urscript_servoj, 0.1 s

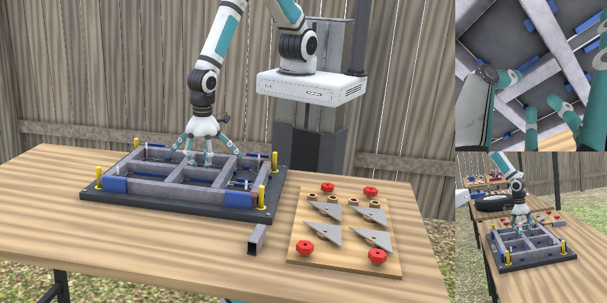R joints 6 37 111 1 32 -30, 547 -48 70, 0 1 -100, 92 40 0, 50, tips 0 -34 147, 111 -36 131, 19 27 146, -19 27 146, -111 -36 131. Torso joints 796. Base. Camera 1562 786 597, -76 -55 -35, -59 80 2
servoj([0.1028, 0.6486, 1.9438, 0.0127, 0.5517, -0.5237])
rq_move(174)
set_thumb([0.000, -0.034, 0.147])
set_index([0.111, -0.036, 0.131])
set_middle([0.019, 0.027, 0.146])
set_ring([-0.019, 0.027, 0.146])
set_little([-0.111, -0.036, 0.131])
set_torso([0.796])
set_base([0.000, 0.000, 0.0000])

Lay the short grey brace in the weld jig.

servoj([0.0260, 0.6278, 1.8850, 0.0095, 0.6325, -0.5724])
rq_move(173)
set_index([0.112, -0.036, 0.129])
set_middle([0.020, 0.028, 0.146])
set_ring([-0.019, 0.027, 0.147])
set_little([-0.112, -0.036, 0.130])
set_base([0.000, 0.000, 0.0001])
